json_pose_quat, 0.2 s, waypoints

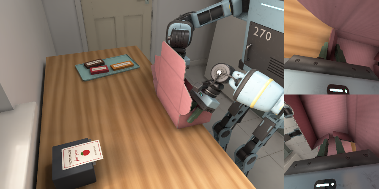R 491 -97 935, 2 1 -100, 100 -4 2, 24. L 527 107 906, 50 -3 -87, -4 -100 1, 24. Base. Camera 898 572 1434, -28 -75 -60, -94 34 1
{"right": {"position": [0.491, -0.097, 0.935], "rotation": [0.003, 0.720, 0.694, 0.009], "gripper": 0.024}, "left": {"position": [0.527, 0.107, 0.906], "rotation": [0.009, 0.965, -0.020, 0.260], "gripper": 0.024}, "base": [0.000, 0.000, 0.000]}

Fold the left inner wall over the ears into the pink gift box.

{"right": {"position": [0.490, -0.100, 0.924], "rotation": [0.002, 0.721, 0.693, 0.001], "gripper": 0.025}, "left": {"position": [0.529, 0.113, 0.908], "rotation": [0.005, 0.966, -0.019, 0.259], "gripper": 0.007}}
